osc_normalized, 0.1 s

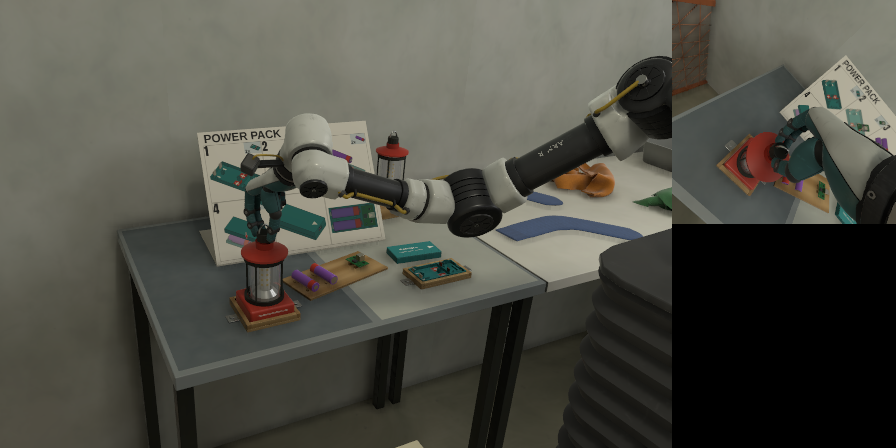R 482 -585 175, 1 1 -100, 19 -98 0, 20, tips 15 26 124, 24 61 125, 7 60 126, -10 42 56, -22 42 51. Base. Camera 896 353 658, -47 -78 -41, -86 50 4

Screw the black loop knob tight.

[0.003, 0.003, -0.001, 0.000, -0.001, -0.291, 0.89, 0.000, 0.000, 0.000, 0.000, 0.000, 0.000, 0.000, 0.000, 0.000, 0.000, 0.000, 0.000, 0.000, 0.000, 0.000, 0.000, 0.000, 0.000]
